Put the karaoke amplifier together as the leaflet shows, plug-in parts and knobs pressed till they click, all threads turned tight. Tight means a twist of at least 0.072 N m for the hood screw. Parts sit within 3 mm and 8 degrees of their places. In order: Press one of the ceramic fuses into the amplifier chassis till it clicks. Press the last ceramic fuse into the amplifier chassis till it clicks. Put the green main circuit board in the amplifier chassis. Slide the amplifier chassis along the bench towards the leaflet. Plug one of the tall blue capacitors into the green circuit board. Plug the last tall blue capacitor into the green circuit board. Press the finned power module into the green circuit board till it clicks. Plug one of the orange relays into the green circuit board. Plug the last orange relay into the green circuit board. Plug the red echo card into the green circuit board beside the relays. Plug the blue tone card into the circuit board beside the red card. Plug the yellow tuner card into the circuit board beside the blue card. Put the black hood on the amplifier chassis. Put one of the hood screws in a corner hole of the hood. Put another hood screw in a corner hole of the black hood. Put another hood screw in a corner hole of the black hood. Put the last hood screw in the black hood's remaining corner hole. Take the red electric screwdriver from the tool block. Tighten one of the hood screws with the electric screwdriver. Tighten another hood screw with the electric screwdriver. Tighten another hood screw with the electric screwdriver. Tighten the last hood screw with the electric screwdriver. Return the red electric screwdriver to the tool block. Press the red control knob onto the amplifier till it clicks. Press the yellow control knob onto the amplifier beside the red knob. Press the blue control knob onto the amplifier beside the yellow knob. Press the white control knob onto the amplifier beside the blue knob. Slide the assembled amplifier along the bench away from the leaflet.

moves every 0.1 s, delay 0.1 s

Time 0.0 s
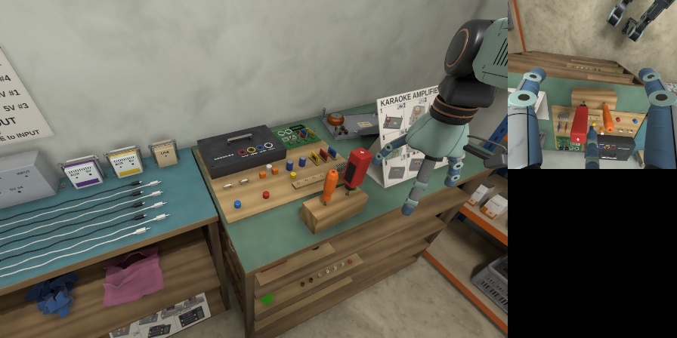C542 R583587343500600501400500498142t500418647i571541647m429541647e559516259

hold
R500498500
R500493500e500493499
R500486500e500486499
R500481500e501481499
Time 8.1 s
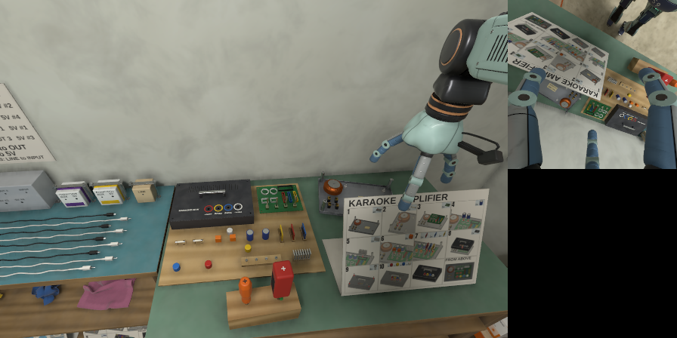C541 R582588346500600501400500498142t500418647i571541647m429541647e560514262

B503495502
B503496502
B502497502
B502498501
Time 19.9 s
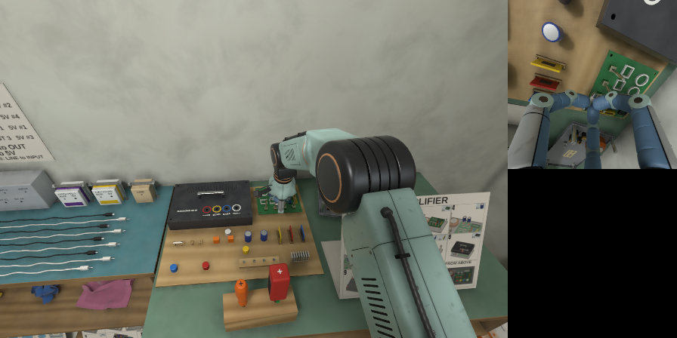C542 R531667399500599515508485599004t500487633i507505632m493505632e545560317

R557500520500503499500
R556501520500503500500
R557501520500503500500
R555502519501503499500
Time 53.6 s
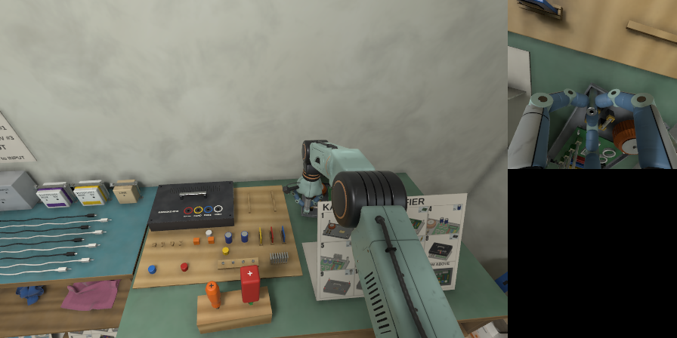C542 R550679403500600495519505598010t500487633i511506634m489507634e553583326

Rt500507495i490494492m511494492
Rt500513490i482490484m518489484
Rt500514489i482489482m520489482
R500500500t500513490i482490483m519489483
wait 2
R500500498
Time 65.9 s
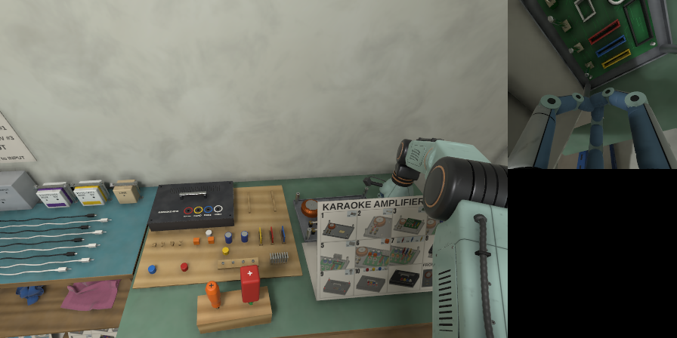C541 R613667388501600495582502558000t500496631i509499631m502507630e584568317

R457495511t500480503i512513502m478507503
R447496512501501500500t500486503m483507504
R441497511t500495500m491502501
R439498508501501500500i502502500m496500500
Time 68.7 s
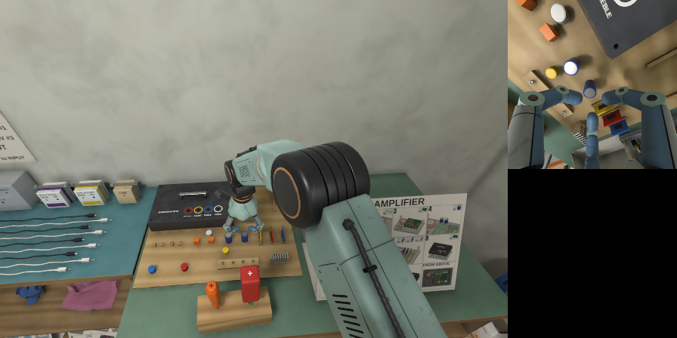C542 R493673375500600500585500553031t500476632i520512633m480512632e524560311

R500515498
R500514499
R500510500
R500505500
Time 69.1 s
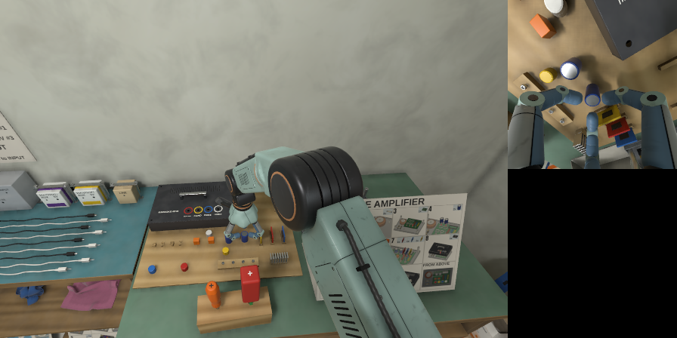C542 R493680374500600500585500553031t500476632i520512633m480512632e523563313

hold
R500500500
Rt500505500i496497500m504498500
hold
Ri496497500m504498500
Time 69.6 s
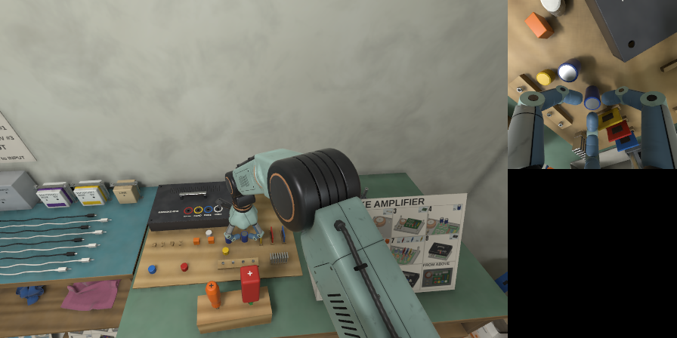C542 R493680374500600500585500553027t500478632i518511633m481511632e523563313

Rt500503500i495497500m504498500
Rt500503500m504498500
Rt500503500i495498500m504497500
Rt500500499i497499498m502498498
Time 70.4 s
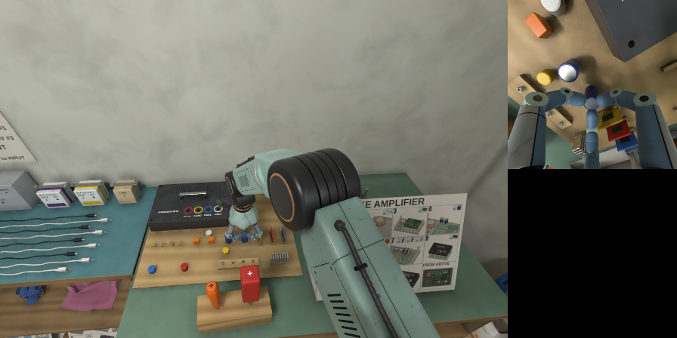C542 R493680374500600500585500553019t500481633i514508633m485508633e523563313

Rt500505497i493497495m507497495
Ri493496495m508496495
R500496500t500506496i492496494
R500488500i491495494m509495494
R500480500t500507496i490495493m510495493
R500473500i490494493
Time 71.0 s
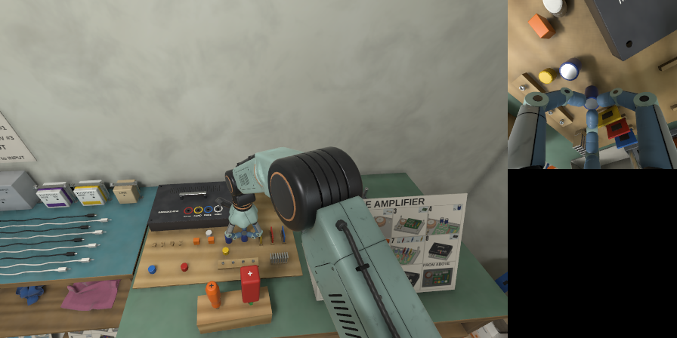C542 R493677374500600500585500553019t500481632i514508633m485509633e524560311

R500473500499499500500t500508495i489494492m511494492
R500478500
R500487500t500509494i488493491m512493491
hold
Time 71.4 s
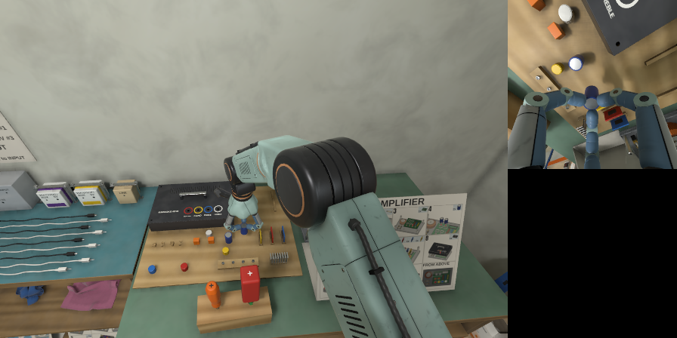C542 R493667374500600500585500553019t500482632i514508633m485509633e525555309

hold
hold
hold
B500499500
B500498500
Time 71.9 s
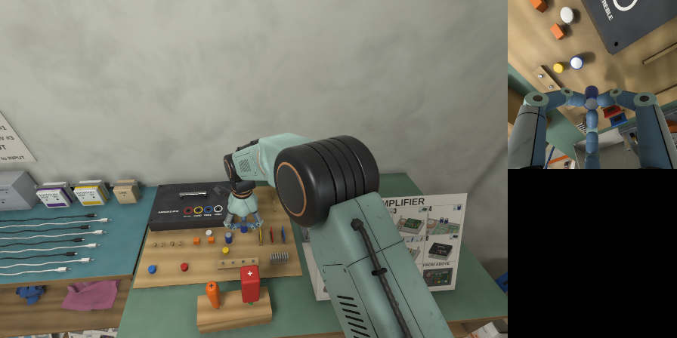C542 R493666374500600500585500553019t500482632i514508633m485509633e525555309

B500497500
B501496500
B501495500
B501495500
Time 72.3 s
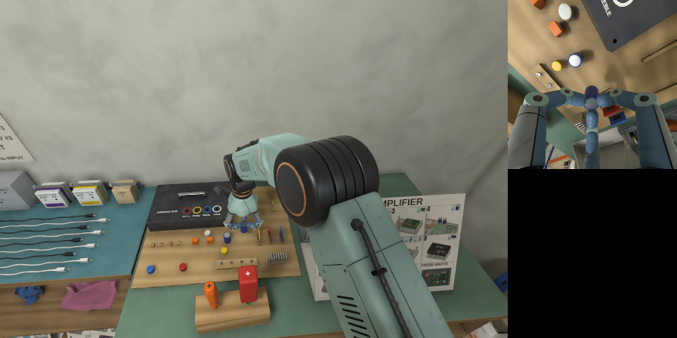C542 R493666374500600500585500553019t500482632i514508633m485509633e525555309

B500494500
B500493500
B501492500
B501491500
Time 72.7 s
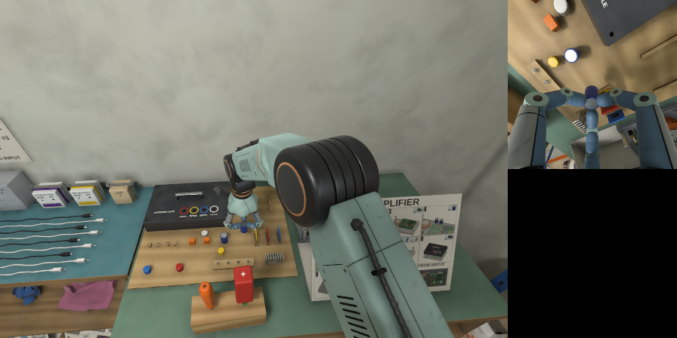C541 R493666374500600500585500553019t500482632i514508633m485509633e525555309

R500500501 B501491500
B501491500
B501490500
B501490500
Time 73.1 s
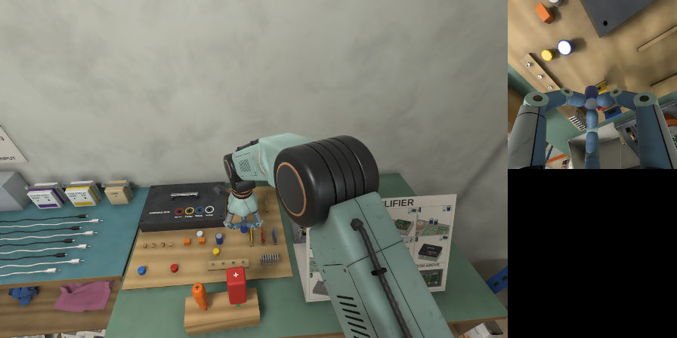C541 R493666374500600500585500553019t500482632i514508633m485509633e525555309

B501489500
B501489500
B502490500
B502490500
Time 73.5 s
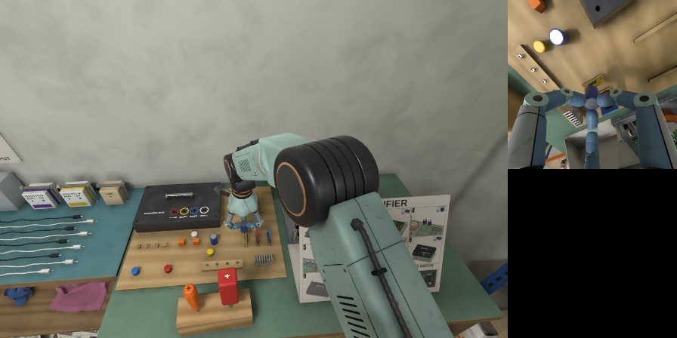C541 R493666374500600500585500553019t500482632i514508633m485509633e524555309

B501490500
B501490500
B501490500
B501490500
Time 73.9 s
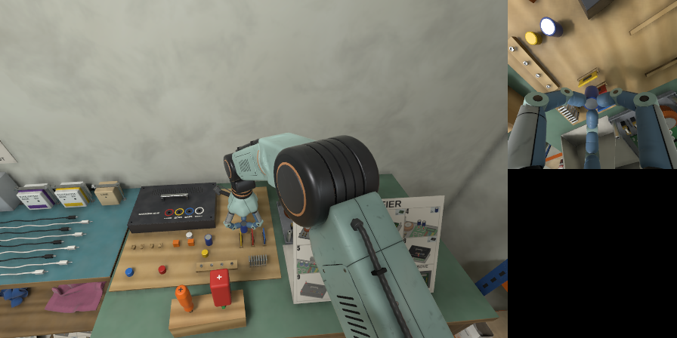C541 R493666374500600500585500553019t500482632i514508633m485509633e525555309

B501491500
B501492500
B501492500
B501493500
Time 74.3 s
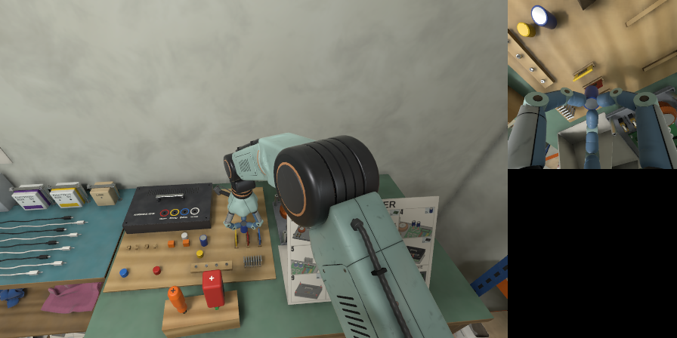C542 R493666374500600500585500553019t500482632i514508633m485509633e524555309

B500494500
B500495500
B500495500
B501496500
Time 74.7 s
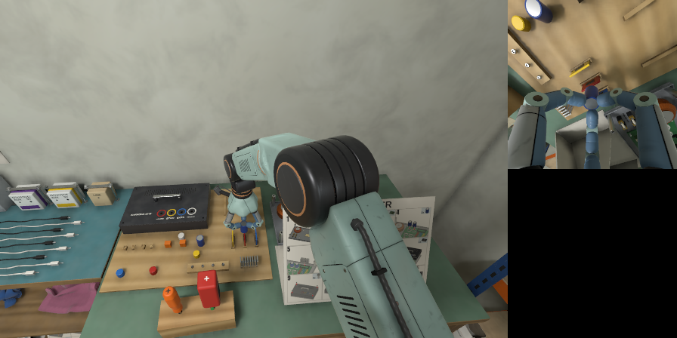C541 R493666374500600500585500553019t500482632i514508633m485509633e525555309

B501497500
hold
hold
hold
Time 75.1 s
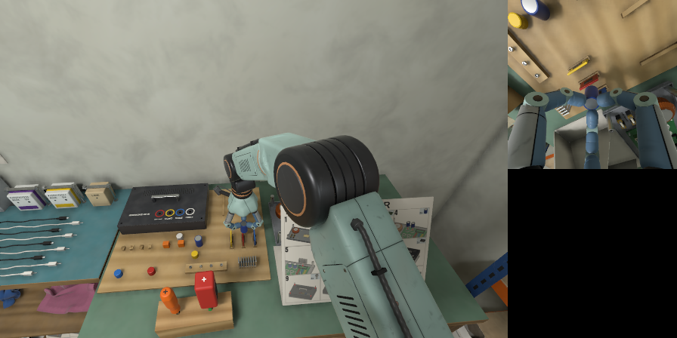C542 R493666374500600500585500553019t500482632i514508633m485509633e525555309

hold
hold
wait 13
R502495501
R506491503
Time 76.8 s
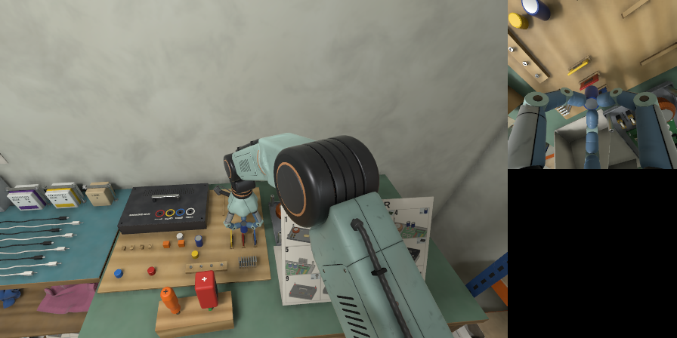C542 R494665374500600500585500553019t500482632i514508633m485509633e525555309

R516492508
R527496515
R539499521
R549501526m513493490
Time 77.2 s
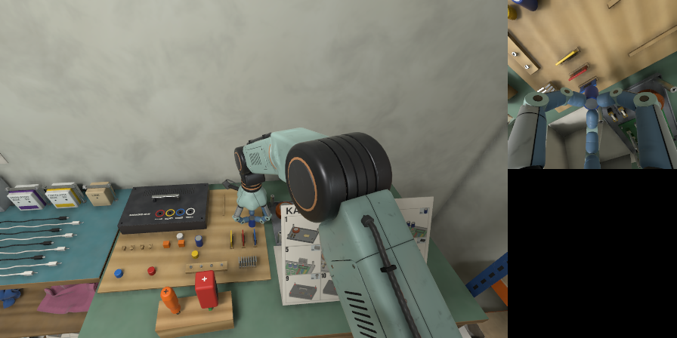C542 R505663380500600500585500553019t500482632i514508633m485509633e531555311

R555502529
R556503529501499500500
R556504529
R555506529
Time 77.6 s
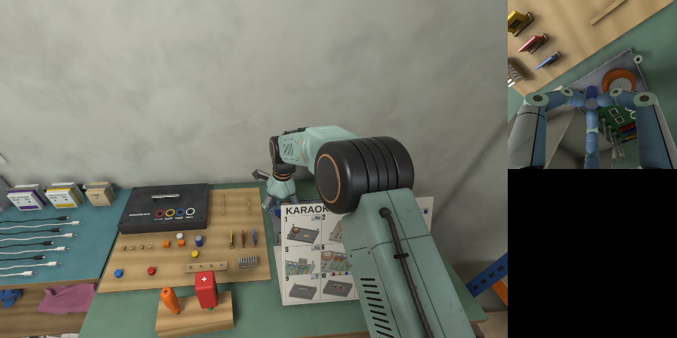C541 R532665395500600500584500554019t500482632i514508633m485509632e543561317

R551507527
R546508524
R536509519
R524510513501500499500
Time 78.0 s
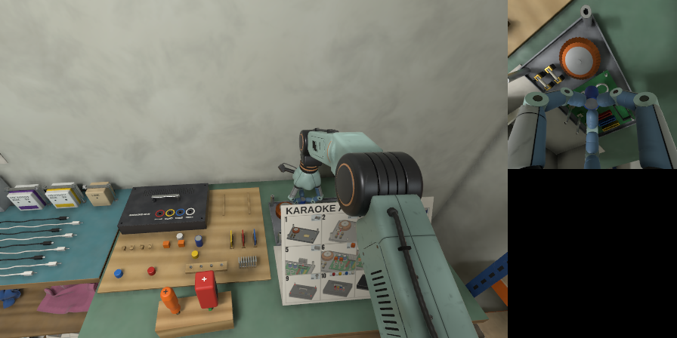C542 R549668403500600500584500554019t500482632i514508633m485509632e552572323

R512512507
R503513502
R500509500
hold
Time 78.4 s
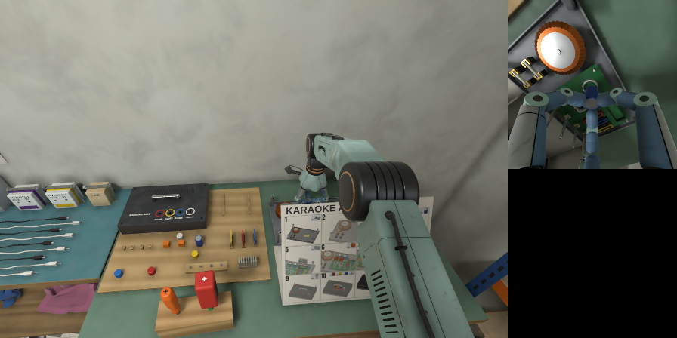C542 R552673405500600501584499554019t500482632i514508633m485509632e554577324

hold
hold
R499504499t500515490i481488484m520488483
R498508498500500501500t500522483i473484473m527484472
R499510498t500523482i472484471m528484470
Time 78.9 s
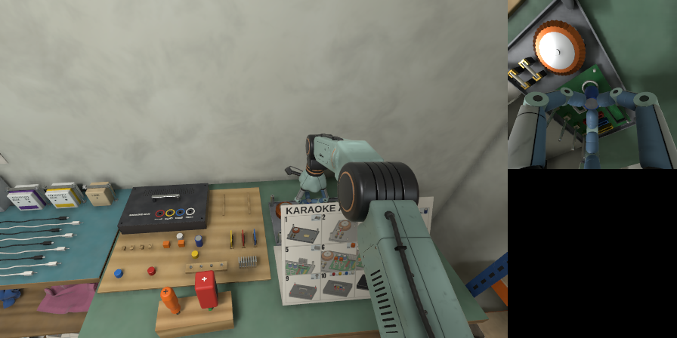C542 R552674405500600501584499554019t500482633i514507633m485509632e554577325

R500509499t500523481i472484470
R500509500
R500511500m528483470
R500514500499500500500
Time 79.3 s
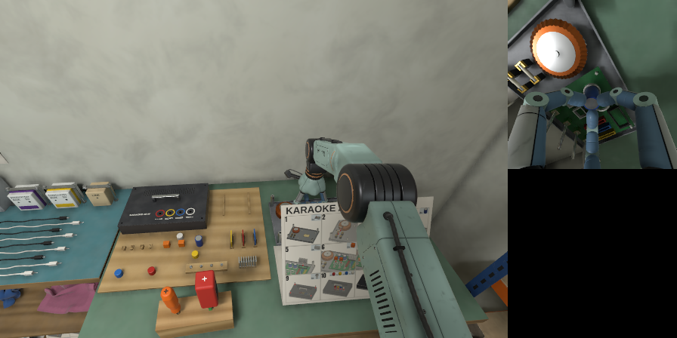C541 R552676405500600501584500554019t500482632i515508633m485509632e554578325

R500515500
R500513500i471484469m528483471
hold
hold
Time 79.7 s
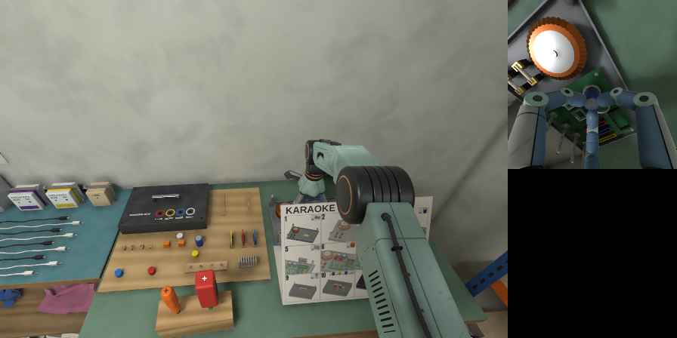C541 R552677406500600501584500554019t500482632i514508632m485509632e554580326

R500509500t500512492i483490487m517490488
R500505500t500500501i499500500m501500500
R499502499t500498500i501501500m499501500
R499499499t500496500i504502500m497502500
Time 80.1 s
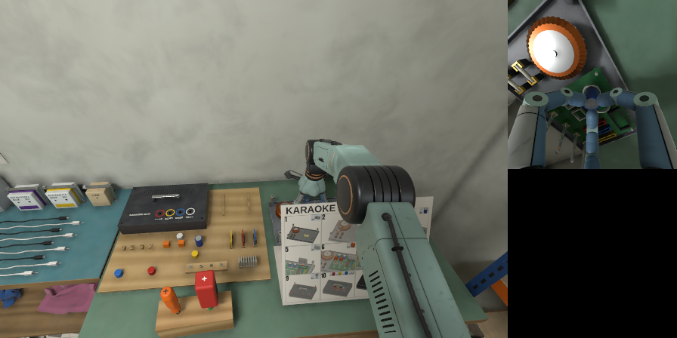C542 R552677405500600500584500554019t500481632i515508632m485509632e554579325

Rt500494500i507504500m495503500
R499499500t500496500
Ri503502500
hold
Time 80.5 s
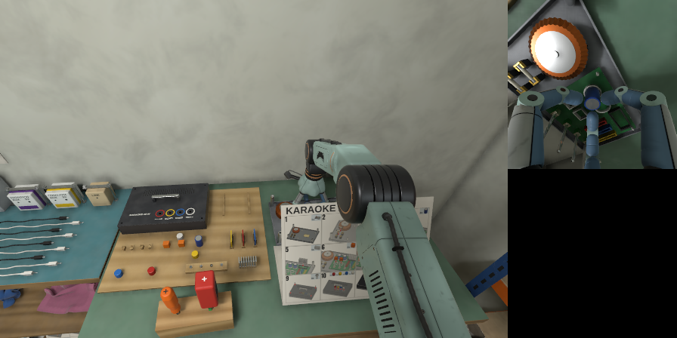C542 R552677405500600500584500554031t500476632i521512632m480512632e554579325

R500498500
R500491500
R500483500
R497484499
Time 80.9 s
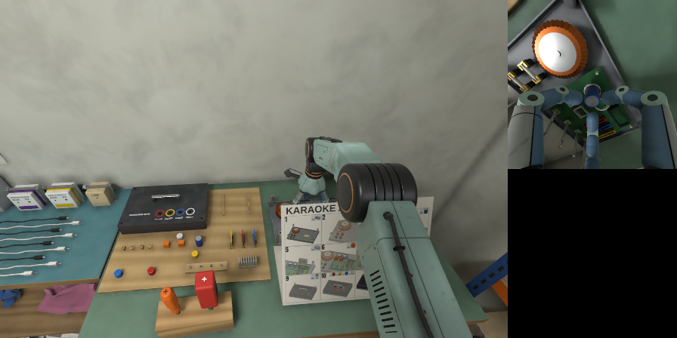C542 R552673405500600500584500554031t500476632i521512632m480512632e554576324

R492488497499499500500
R480492492
R468493488500498500500
R457494485500497500500
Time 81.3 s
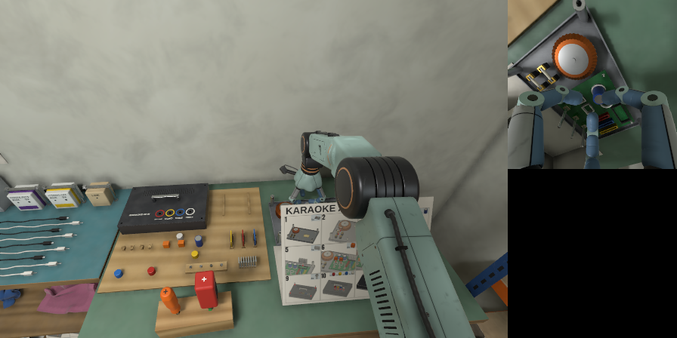C542 R543669401500600500583500556031t500476632i521512632m480512632e549570322

R449496482500497500500
R444498480500497500500
R443498480500496500500
R443499480500496500500
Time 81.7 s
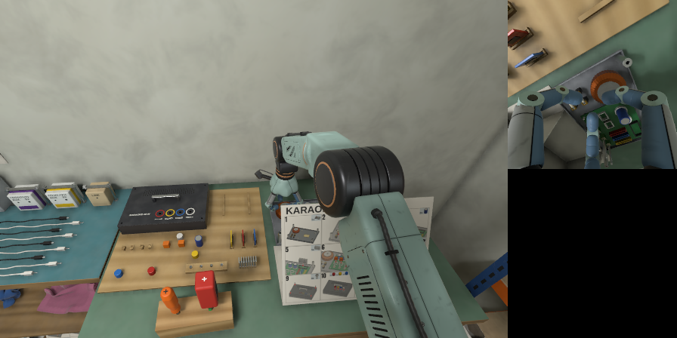C542 R520667393500600500580500560031t500476632i521512632m480512632e538564318

R443500480500497500500
R443501479499497500500
R444501480499497500500
R444502480500496501500
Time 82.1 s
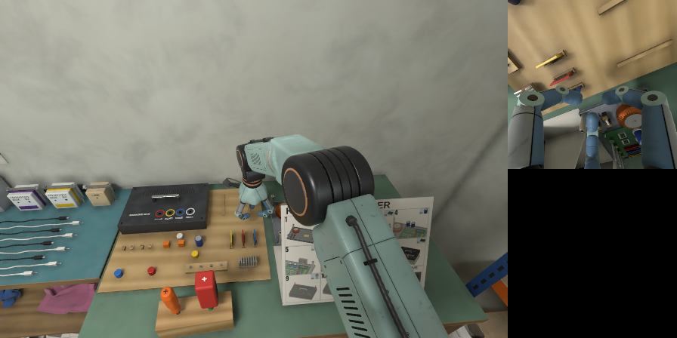C542 R495667384501600500577500564031t500476632i521512632m480512632e525563314

R443503480500496501500
R444503481500497500500
R445504481500497500500
R450505482500497501500
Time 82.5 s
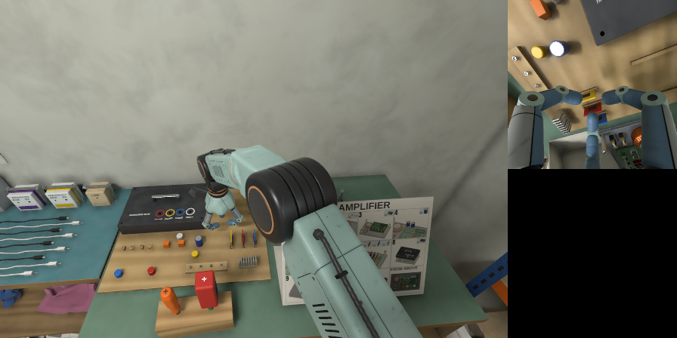C542 R470669375501600500573499568031t500476632i521512632m480512632e512568310

R457505485500497501500
R468505489
R480505493500499500500
R490503497
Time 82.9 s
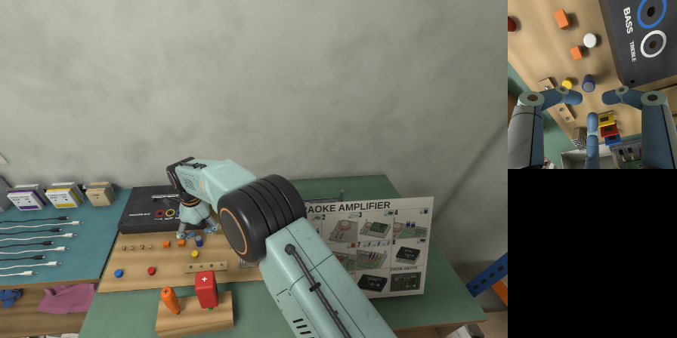C542 R455671370501600500571500570031t500476632i521512632m480512632e504573307

hold
hold
hold
R500507499
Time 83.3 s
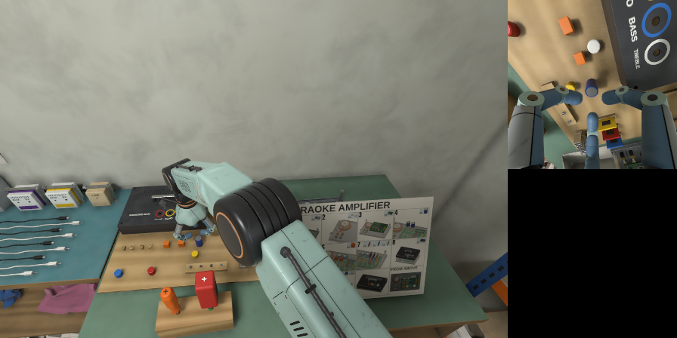C542 R454671369500600500571500570031t500476632i521512632m480512632e504573307

R501514499
R501517499
R500516500
R500514500
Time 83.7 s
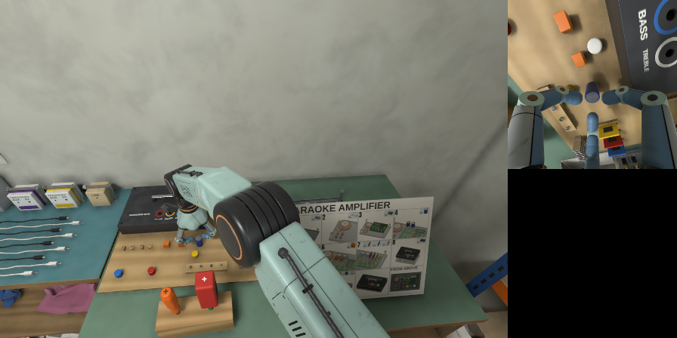C542 R454678369500600500571500570031t500476632i521512632m480512632e503577308

R500510500
hold
hold
Rt500505500i496498500m503498500
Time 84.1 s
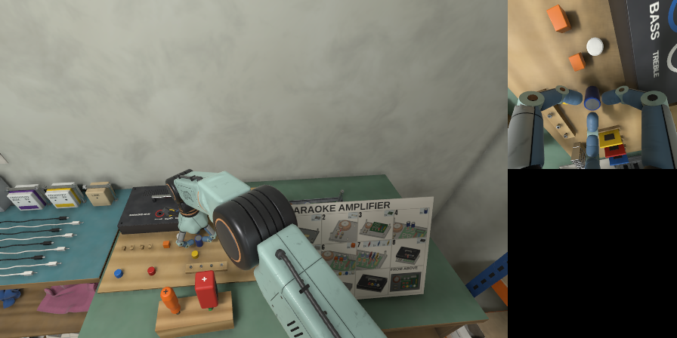C542 R455680369500600500571500570031t500476632i521512632m480512632e503578308

hold
Rt500505500i496498500m503498500
Rt500503500i496498500m503498500
Rt500503500i496498500m503498500
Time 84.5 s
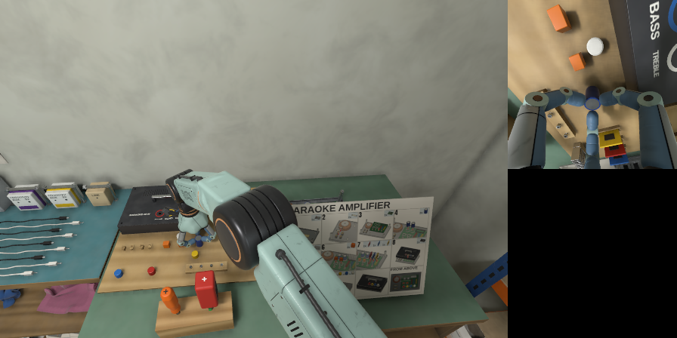C542 R455680369500600500571500570022t500482632i516509633m483510632e503578308

Rt500503500i496498500m503498500
Rt500501500i498499500m504498500
Rt500502499i496497497m504498498
R500501500t500505496i491495493m508495494
Rt500507495i489494492m510494492
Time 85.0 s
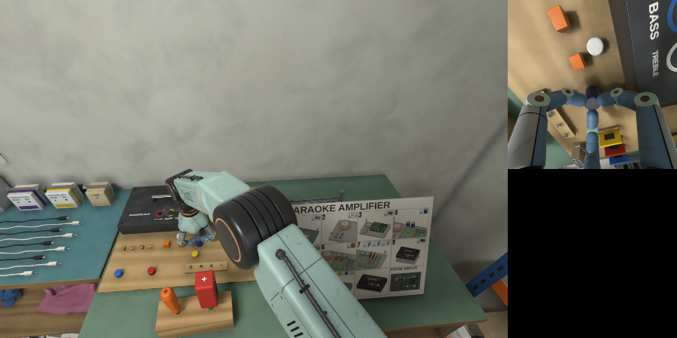C542 R455680369500600500571500570019t500482633i515508633m485509633e503578308

Rt500506496i491495494m508495494
hold
Rm509495494
hold
Ri490495493
R500499500t500507496m510494493
R500491500i490494493
R500481500t500507495
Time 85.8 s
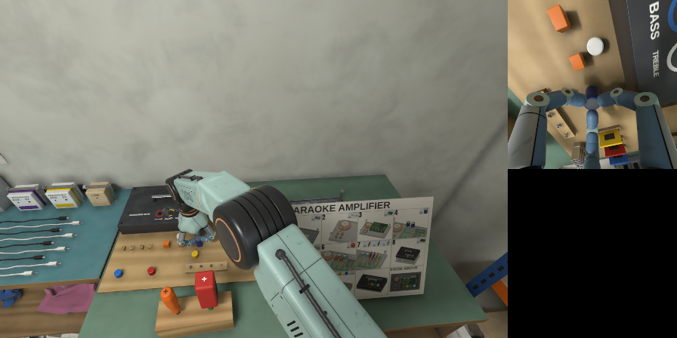C542 R455680369500600500571500570019t500482633i514508633m484509632e503577308

R501475500i489494492
R505474502t500508495m511494492
R516476506500499500500
R528479509500498500500
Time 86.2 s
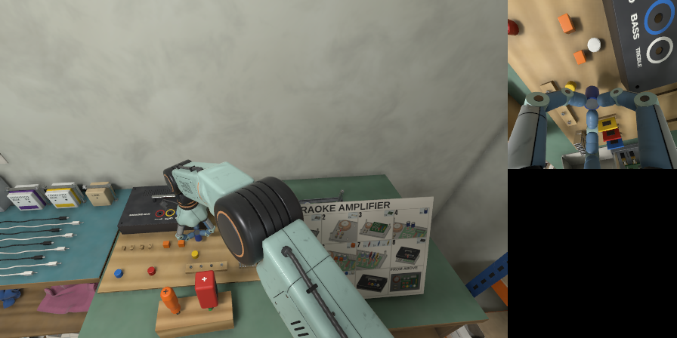C541 R456669370500600500571500571019t500482632i515508633m484509632e506570307

R541481513500498500500i488494492m511493492
R551484517499498500500t500508494m512493491
R555488518499498500500t500509494i488493491
R555491519500497499500
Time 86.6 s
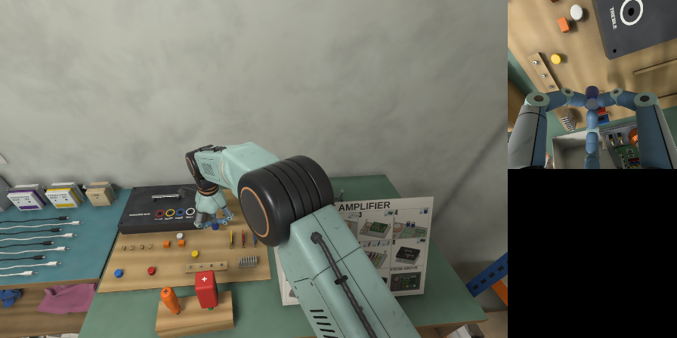C542 R479661377500600500568500573019t500482632i514508633m484509632e518560309

R556493519500497499500
R557494519500498500500
R557495519500498500500
R557497519500498499500
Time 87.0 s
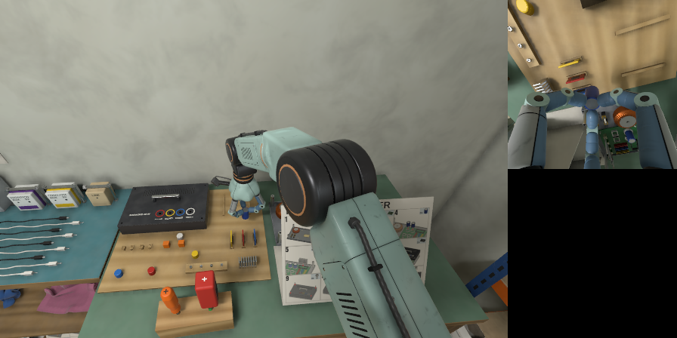C542 R501658385500600501566500575019t500482632i514508633m484509632e531557312

R556498519500497499500
R557499519
R557500519500498500500
R557501519500497500500
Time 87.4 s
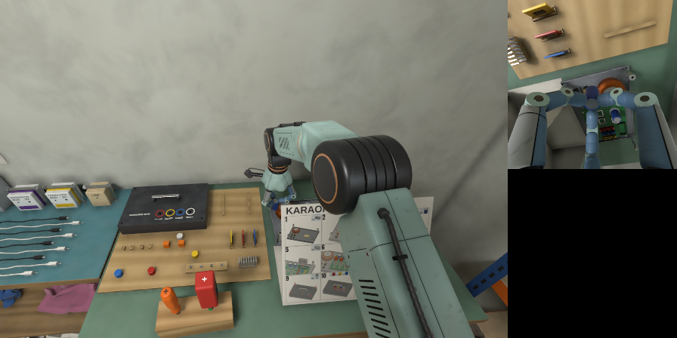C542 R529658395500600500563500578019t500482632i514508633m484509632e543559316

R556502519500497499500
R555503519501498499500
R549505516501498499500
R540506513
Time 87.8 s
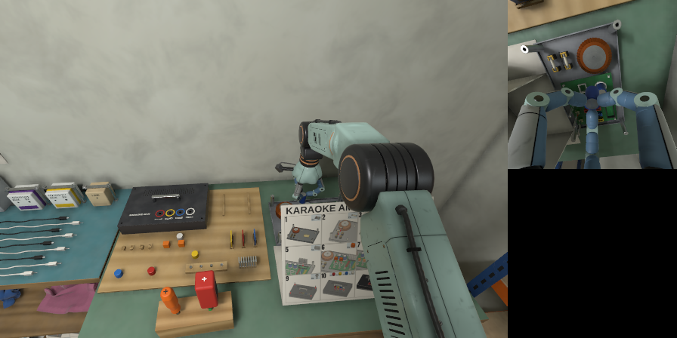C542 R550659402500600501560499580019t500482632i514508633m484509632e554566320

R527507509500499500500
R515509506
R506517503
R502523501
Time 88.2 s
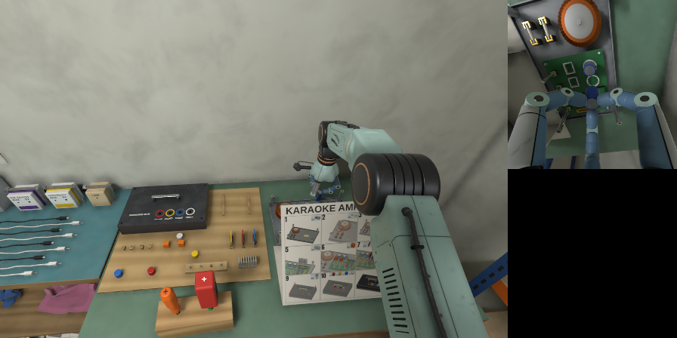C542 R560663405500600501559499581019t500482632i514508633m484509632e558572323

R500524500
R500521500
R500512499
R500503500
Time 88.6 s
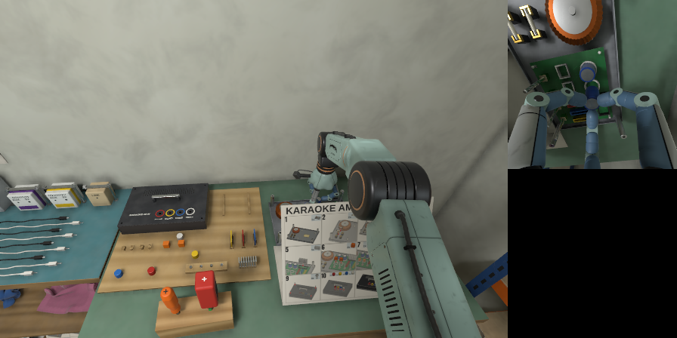C542 R561672405500600501559499581019t500482632i514508633m484509632e558577324

R500500500
hold
R500501500t500511493i485492489m515491488
R500504500t500518486i477487479m523486478
R500508501t500522482i472484471m528484471
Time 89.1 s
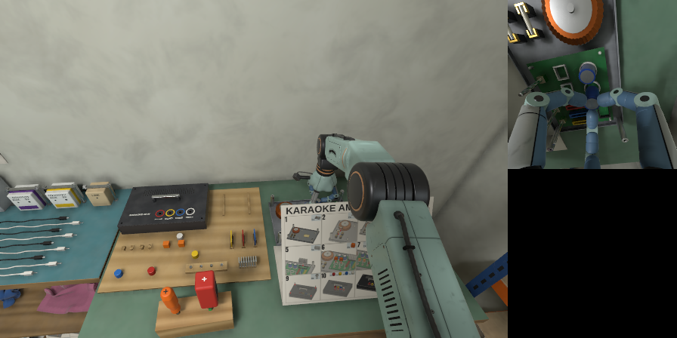C542 R561673405500600501559499581019t500482632i514508633m484509632e558577325

R500509501499500500500m528484470
R500509500t500522481
R500508501
R500510500
